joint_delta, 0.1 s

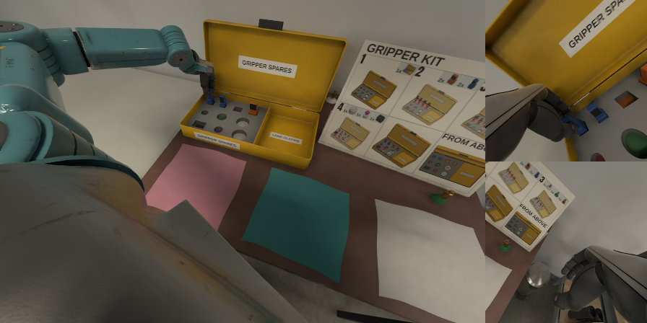R joints 105 62 -89 83 -97 60 -165, 619 -391 182, 0 0 -100, 99 13 0, 40, tips 15 19 124, 21 74 125, 4 74 125. L joints 110 87 -113 99 58 -51 55, 501 548 77, 3 0 -100, -88 -48 -3, 10, tips 15 -33 125, 22 -57 126, 4 -59 125. Torso joints 253. Base. Head 43 54. Camera 144 50 477, 43 40 -81, 68 -73 0

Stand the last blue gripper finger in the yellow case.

R500500500500500500500501t500500500i500501500m500499500 L500500500503498498503490t502488497i499509497m500504498
